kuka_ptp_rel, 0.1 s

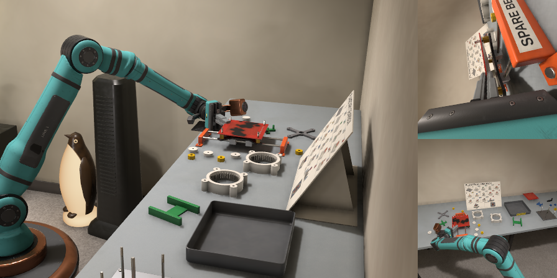R joints -21 28 95 -86 92 34, 881 77 65, 30 -95 -3, -1 3 -100, 3. Base. Camera 358 -1676 687, 23 91 -35, 97 -24 2

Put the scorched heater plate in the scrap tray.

PTP_REL {A1 0.01, A2 -0.25, A3 -0.31, A4 -0.03, A5 0.02, A6 -0.56}
GRIP(0.3)
